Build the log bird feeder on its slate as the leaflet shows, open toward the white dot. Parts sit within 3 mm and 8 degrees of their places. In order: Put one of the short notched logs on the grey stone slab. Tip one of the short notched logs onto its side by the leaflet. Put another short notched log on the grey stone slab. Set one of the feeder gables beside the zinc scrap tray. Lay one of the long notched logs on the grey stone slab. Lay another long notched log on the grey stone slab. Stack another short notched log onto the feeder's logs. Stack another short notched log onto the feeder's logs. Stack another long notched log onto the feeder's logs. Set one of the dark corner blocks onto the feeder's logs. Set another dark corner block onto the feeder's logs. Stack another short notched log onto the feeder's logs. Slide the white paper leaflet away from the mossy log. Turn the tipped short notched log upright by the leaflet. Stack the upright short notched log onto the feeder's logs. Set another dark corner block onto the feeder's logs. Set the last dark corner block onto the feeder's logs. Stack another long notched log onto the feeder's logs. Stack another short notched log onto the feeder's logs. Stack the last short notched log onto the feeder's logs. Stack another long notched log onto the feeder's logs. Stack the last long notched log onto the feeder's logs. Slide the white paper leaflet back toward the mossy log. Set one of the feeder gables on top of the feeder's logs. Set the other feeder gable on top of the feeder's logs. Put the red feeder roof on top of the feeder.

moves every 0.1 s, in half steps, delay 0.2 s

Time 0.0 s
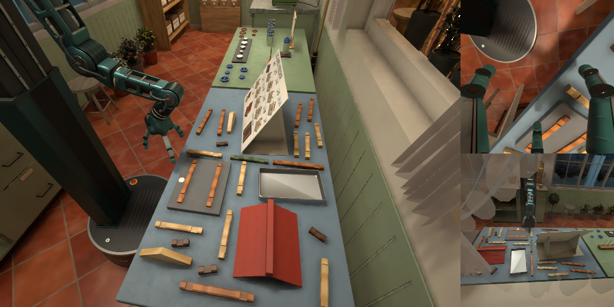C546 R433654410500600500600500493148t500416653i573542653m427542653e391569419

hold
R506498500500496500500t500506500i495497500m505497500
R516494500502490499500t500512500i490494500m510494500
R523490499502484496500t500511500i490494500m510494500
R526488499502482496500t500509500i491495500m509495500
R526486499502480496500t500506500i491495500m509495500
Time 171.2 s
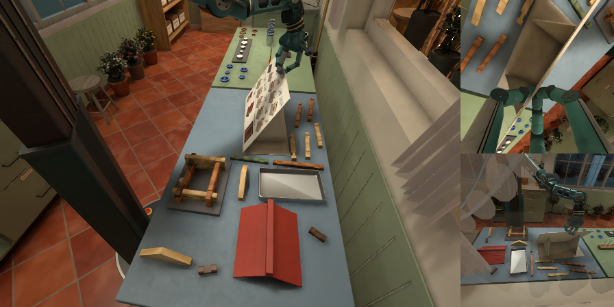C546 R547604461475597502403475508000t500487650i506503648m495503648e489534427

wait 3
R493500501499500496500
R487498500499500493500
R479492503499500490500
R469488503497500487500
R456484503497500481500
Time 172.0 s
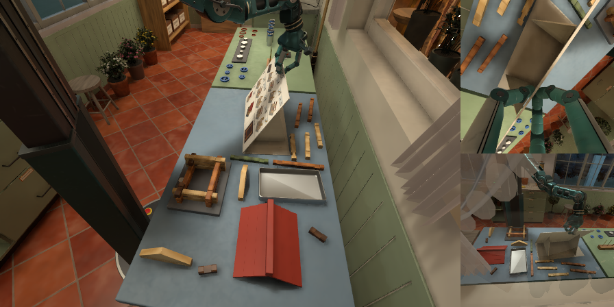C546 R545603461478598502403478508000t500487650i506503648m495503648e484541425

R444480505497500479500
R437480503498500476500
R436482505498500476500
R440486504496500477500
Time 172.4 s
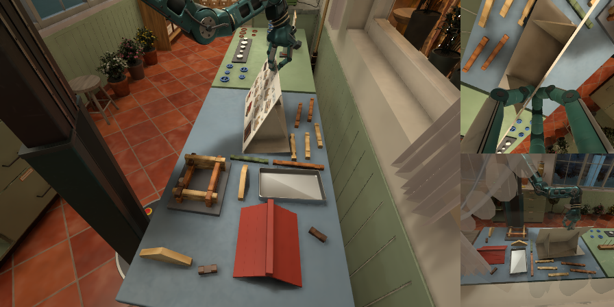C546 R536600462492600501401492508000t500487651i506503648m495503648e470555423

R446486504497500479500
R460482502498500486500
R470476505499500490500
R469478510
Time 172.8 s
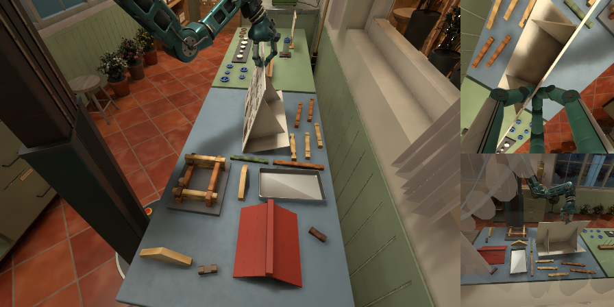C546 R525596463508600499401508508000t500487650i506503648m495503648e458563420

R456486516499502498500
R447492518500504500500
R442496521500504500500
R442498521500504500500
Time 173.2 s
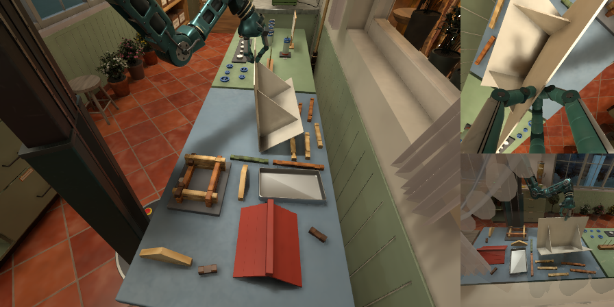C546 R517593465511599499401511509000t500489650i506503648m495503648e454565421

R441498524
R443498522500504500500
R443500522
R443500522500504500500
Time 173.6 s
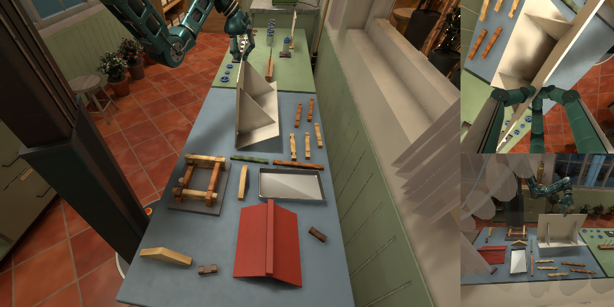C546 R505593470511599499401511511000t500489650i506503648m495503648e448566423

R442500521
R442498521500502500500
R444498521500504500500
R444500521
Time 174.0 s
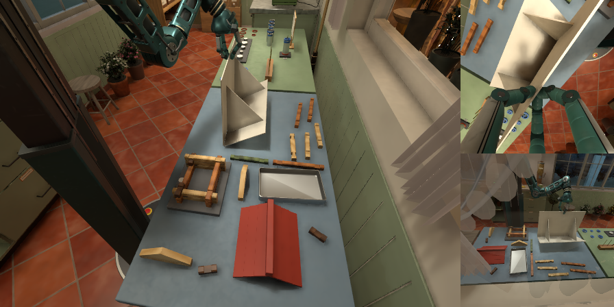C546 R492593474511599499402511514000t500489650i506503648m495503648e443567424

R447506521498504501500
R465518514
R487526506
R512522498501500507500
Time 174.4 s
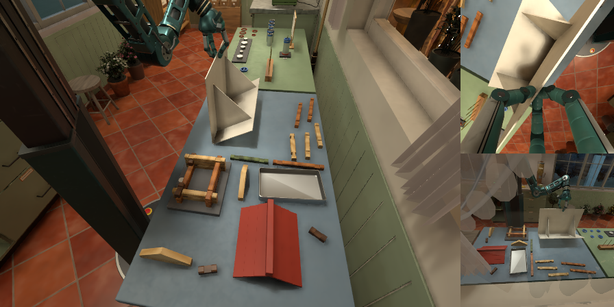C546 R481594479510599498402510516000t500489650i505503648m495503648e439567426

R529524494502500514500
R548528491501500520500
R558534490501500523500
R562538489501500526500
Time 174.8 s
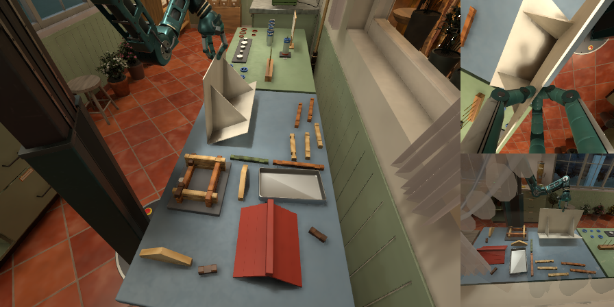C546 R484596478505600500402505517000t500489650i505503647m495503648e443566426

R559538489504498526500
R552538490502498524500
R545536491503500521500
R532532494501500517500
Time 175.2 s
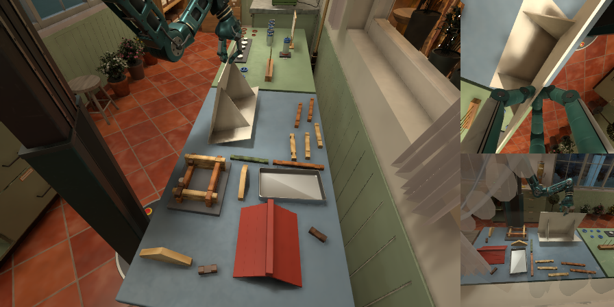C546 R497600476488599503402488516000t500488650i505503647m495503648e453562427

R517528496500500513500
R504524499
R497522500498500504500
hold
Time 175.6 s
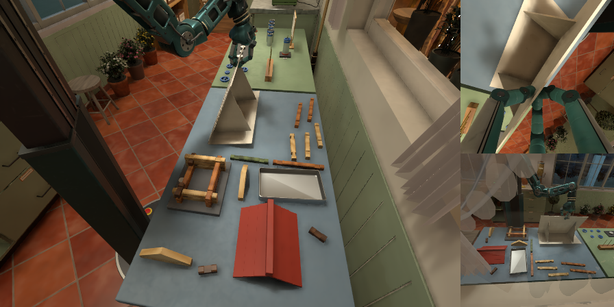C546 R504602475478597505404477516000t500488650i505503647m495503648e459559427

hold
hold
R501500504500500500500
hold
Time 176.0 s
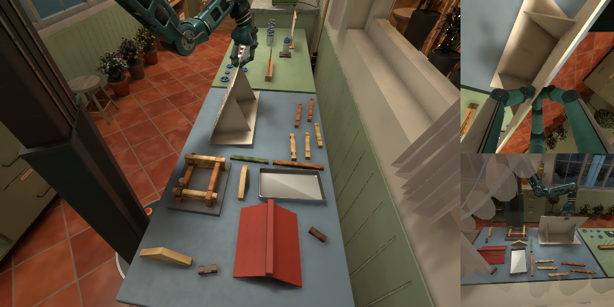C546 R505602475478597505404477516000t500488650i505503647m495503647e460559427

hold
hold
R499502498
hold
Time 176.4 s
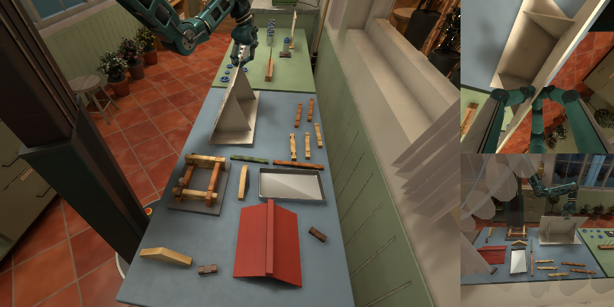C546 R505602476477597505404477516000t500488650i505503648m495503648e460559427

R500498500m521488482
Ri479488482
Rm520488482
Ri480488482
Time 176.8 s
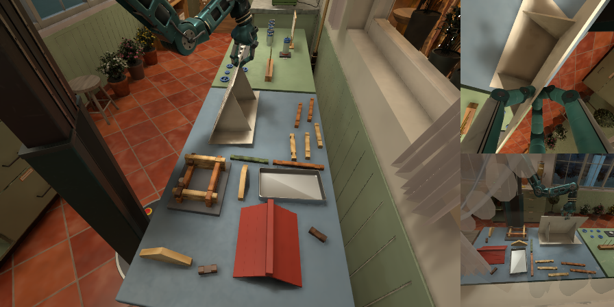C546 R505602476477597504404477516000t500488650i505503648m495503648e460559427

R500498500500500500500m519489482
Ri481489482
hold
Ri482489483m518490483
R499500498t500515491i488493489m512493489
Rt500504498i499500498m501500498
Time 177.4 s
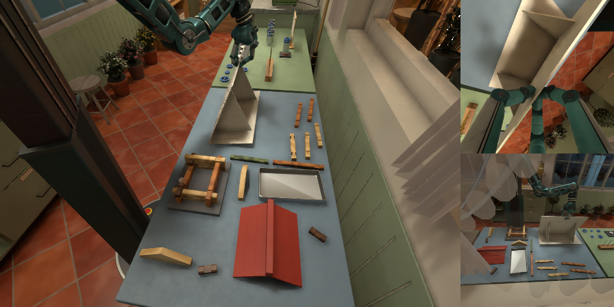C546 R505602476477597504404476516000t500489650i506503647m495503647e460559427

Rt500499500i505503501m495503501
Rt500498500i506503501m494503501
Rt500498500i505503501m495503501
Rt500498500
R500500500t500494501i505503502m495503502
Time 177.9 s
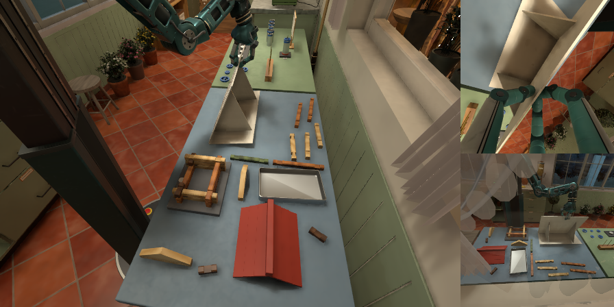C546 R505602476477597504404477516008t500486650i510506647m490506647e460559427

Rt500492501i507504503m493504503
R498504501t500490501i508505504m491505504
R492514499500500503500t500488501i510506503m490506503
R487520498498498504500t500490500
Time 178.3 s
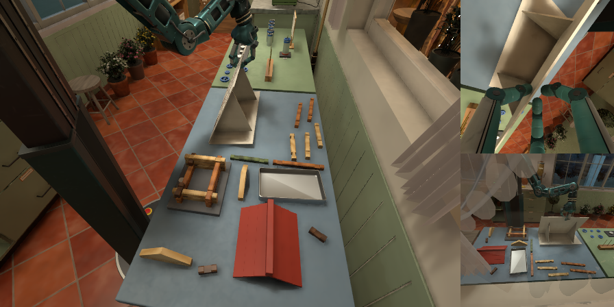C546 R505602476477597504404477516023t500478652i516510650m484509649e460559427

R493504498t500493500
R503482500m498501501
R508468501t500501500
R509468498t500503500
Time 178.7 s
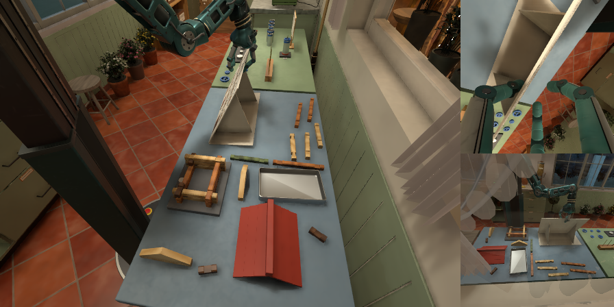C546 R503603475475597503404475516045t500465652i525514652m475514652e460559427

R506474498t500505500
R504480499t500505500i499500501m501500500
R503488500t500505500
Ri499500500
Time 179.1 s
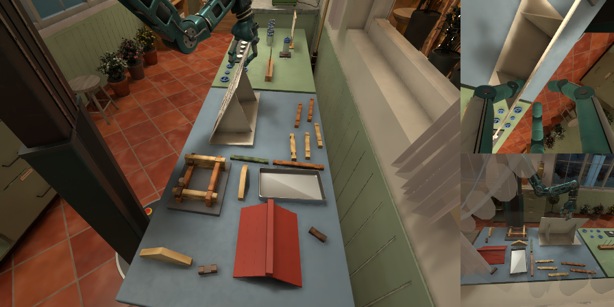C546 R505598475475597504404475516044t500468653i525515652m475515653e461558428

Rt500503499
Rt500503499
hold
hold
R506504498
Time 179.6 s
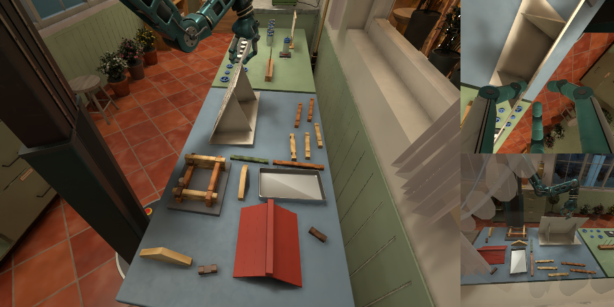C546 R505597475475597504404475516040t500472652i524514652m475514652e461557429

R513506497
R520510496
R523512496
R525514495
R522512495
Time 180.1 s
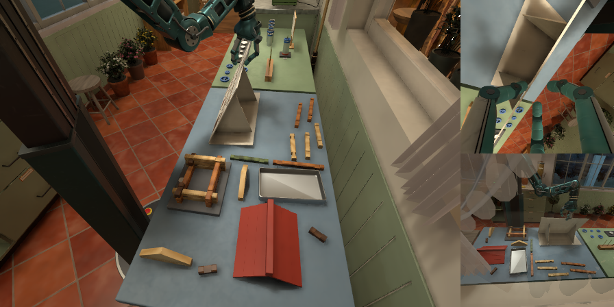C546 R508598475475597503404475516040t500472652i524514652m475514652e463556428

R519510497500500500500
R514508498t500500499
R512506498t500500499
R509504498t500499500
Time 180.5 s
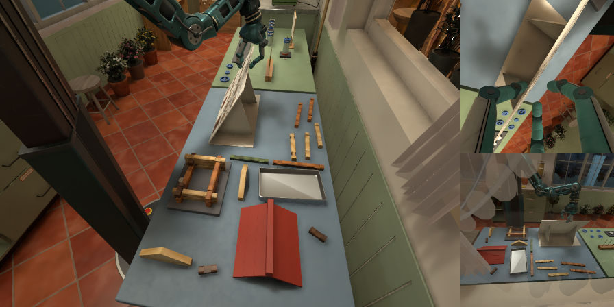C546 R513601474475597503405475516040t500472652i524514652m475514652e466555428

R509494498t500499501
R510484497
R513476497
R516474497
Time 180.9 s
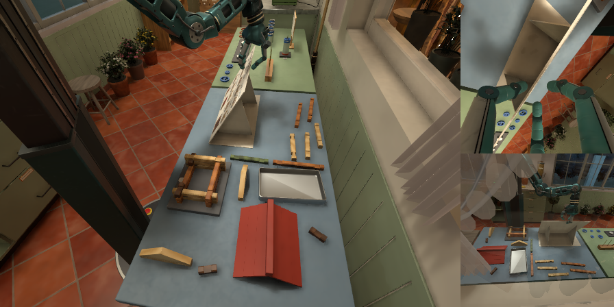C546 R515601473475597503405475516040t500471652i524514652m475514652e467554429

R514476498
R510482499
R504490499
R502496499
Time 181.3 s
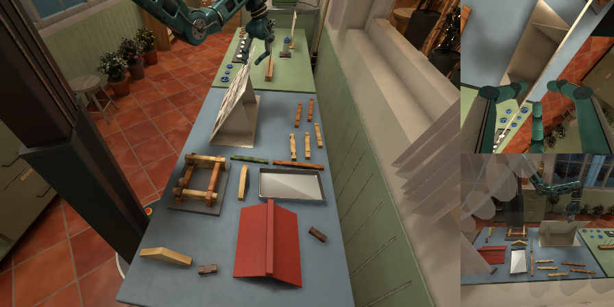C546 R517596473475597503404475516040t500471653i524514652m475514652e469552429

hold
hold
R498494491502506496500t500495500i505503500m495503500
R496488480502512490500t500492500i507504500m493504500
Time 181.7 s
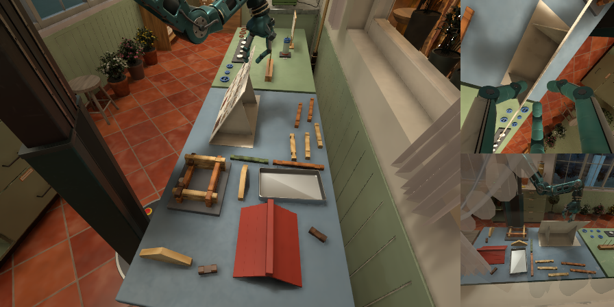C546 R518595473475597503404475516040t500471653i524514652m475514652e470552429

R491480465506524482500
R487472454509536474500
R485468445515548469500
R486466441521554466500
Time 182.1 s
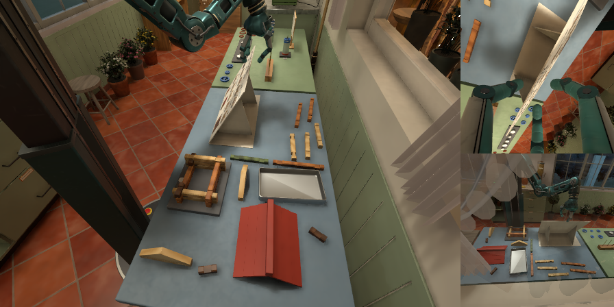C546 R517591467489599511406486531055t500464653i531518652m469518653e464559424

R486468444522552468500
R487472448522546471500
R489476457519536476500
R491480465514524483500
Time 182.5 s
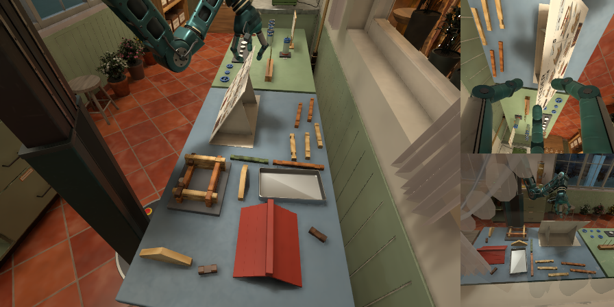C546 R515584455519595526422499562056t500463653i531518652m468518653e453568414

R496488480508512491500
R498496491503506497500
R500500497
hold
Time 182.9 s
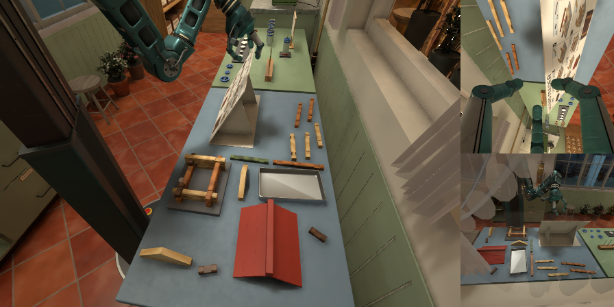C546 R514581450530591530429500571056t500463653i531518652m468518653e448571410

hold
hold
B500500499
B497500489
B493500472
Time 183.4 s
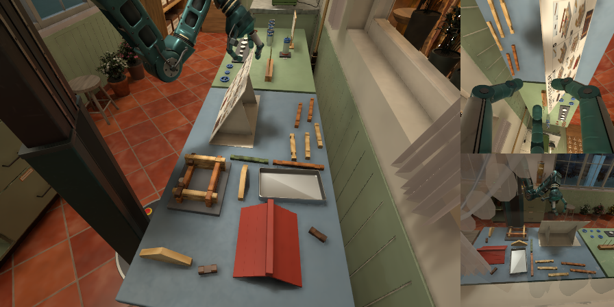C546 R514581450530591530430500571056t500464653i531518652m468518653e449571410

B490500457
R499498496 B489500454
R499498496 B490500463
B495500480
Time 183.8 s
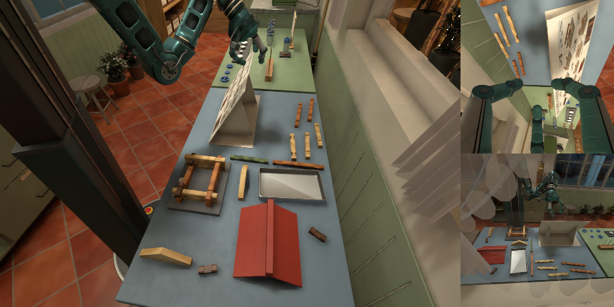C546 R517581437533591526438500578056t500464653i531518652m468518653e448571404

B504500488
R502502506 B516500480
R507504505 B530499462
R510504499 B541498445
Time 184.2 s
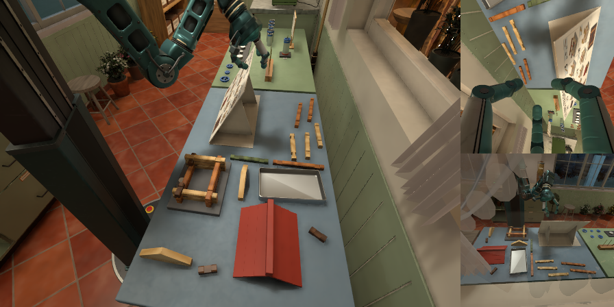C546 R520580431535591524442500581056t500464653i531518652m468518653e450571402

B549497435
R508502494 B554496430
B555496429
R499500498 B551497434
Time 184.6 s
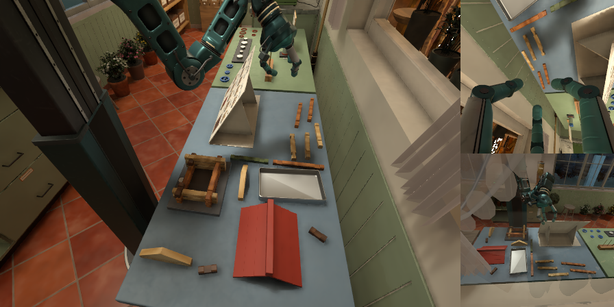C546 R548581411538591518457500590056t500464653i531518652m468518653e473571395

B544497444
B534498456
B522499472
R494496502 B509499490
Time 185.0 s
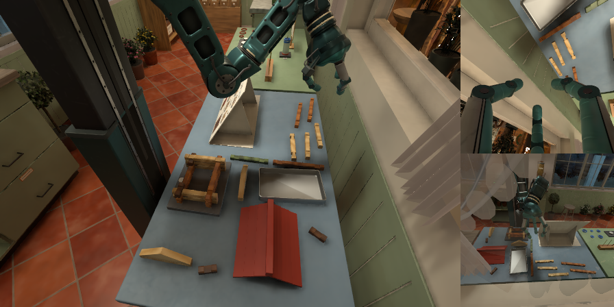C546 R571581388540591511473500596056t500463653i531518652m468518653e494571385

R492496506
hold
hold
hold
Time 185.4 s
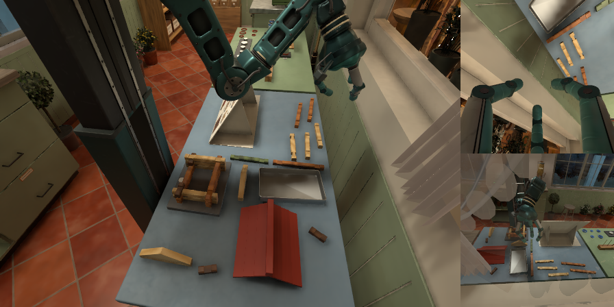C546 R573581386541591511475500597056t500463653i531518652m468518653e496571384

hold
hold
hold
hold
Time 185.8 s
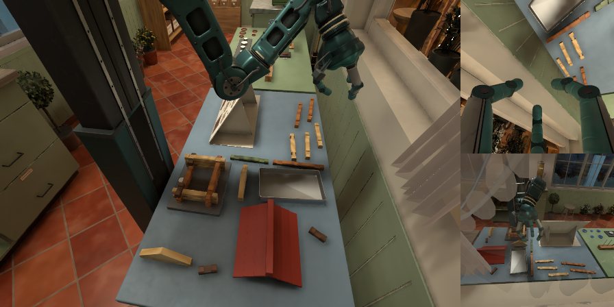C546 R573581386540591511475500597056t500463653i531518652m468518653e496571384

R496516508497496500500 B500500500
R497536515494490502500
R496562527490480506500
R494584536484470509500
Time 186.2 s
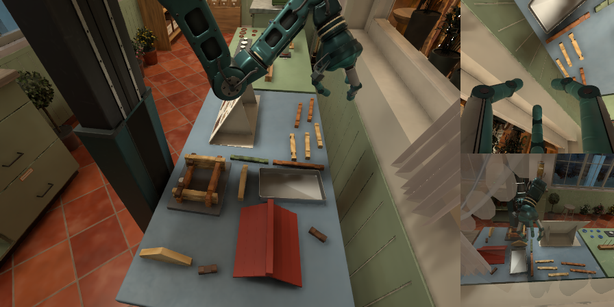C546 R572584388540591510472502596056t500464653i531518652m468518653e494572384

R490602547478458511500
R487612553473448512500
R486616554471440512500
R487618553471436509500
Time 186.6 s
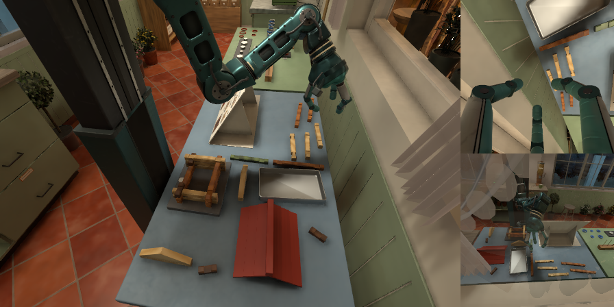C546 R570605397530595505445512583056t500463653i531518652m468518653e486574385

R487618553474434509500
R487618553477436509500
R487614553482442507500
R486606549490448506500
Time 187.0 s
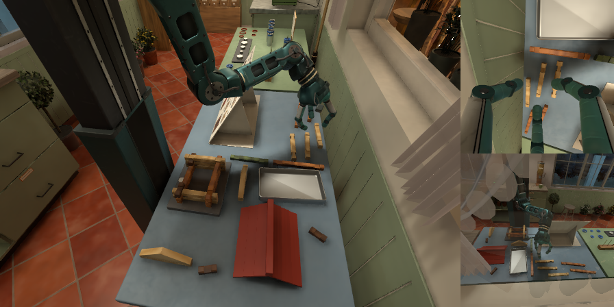C546 R567630407521598497413520546056t500464653i531518652m468518653e482575385

R487588540494460505500
R492564531498474504500
R496538520500486503500
R498520510
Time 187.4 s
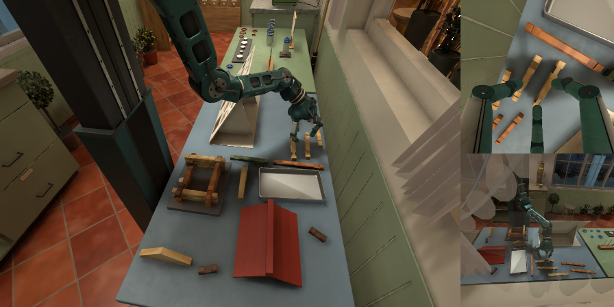C546 R565649416518598497403518517056t500464653i531518652m468518653e484574388

R500506503502498499500
hold
R499500498500500500500
hold
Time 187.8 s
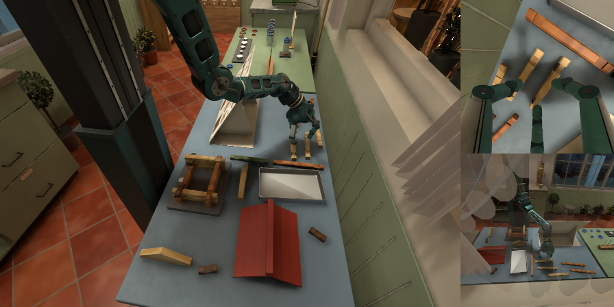C546 R564651417517598498403518515056t500464653i531518652m468518653e485574388

R500502500
R502512499
R502524499500498500500
R500528500
R499526498
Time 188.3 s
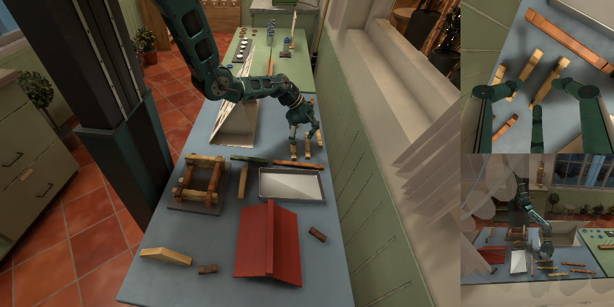C546 R564653417517598497403518515056t500463653i531518652m468518653e486573389

R500520500
R500516500
R500512500
R500510500
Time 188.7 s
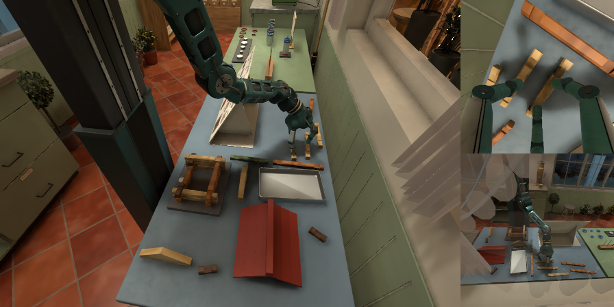C546 R564658417517598498403518514056t500463653i531518652m468518653e488573390

hold
hold
hold
R504506499i500500501
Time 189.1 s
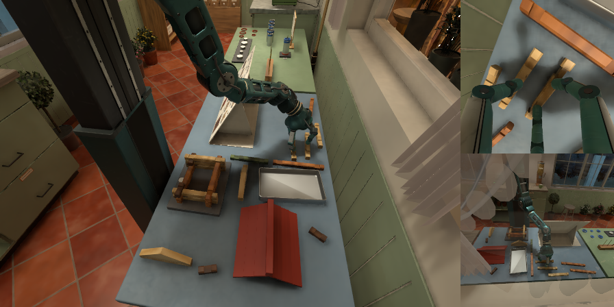C546 R564659417517598498403518514056t500464653i531518652m469518652e489572391

R509504498
R513504497
R516502497
R515504496
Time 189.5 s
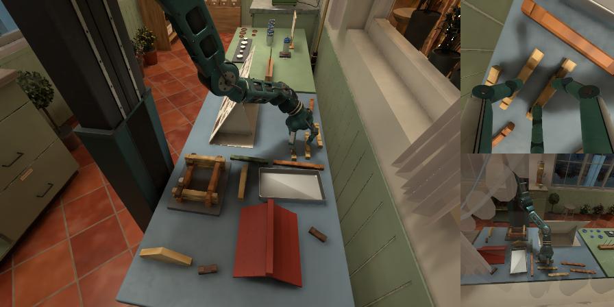C546 R566659417517598498403517514056t500463653i531518652m469518652e490572391

R513504497m499500501
R509500498
R504494499
R497490500
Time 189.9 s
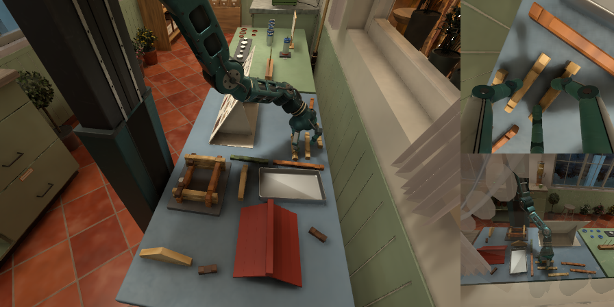C546 R569659416517599497403517514056t500463653i531518653m469518653e493571392

R492490499
R487494500
R488500502
R491508502
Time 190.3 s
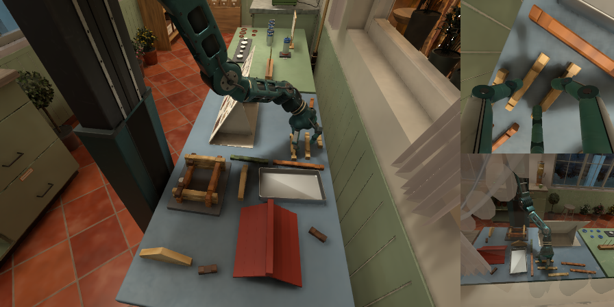C546 R567657416517598498403518514057t500463653i531518653m468518653e490572391

R498510501
R504508502
R509504498
R507504496
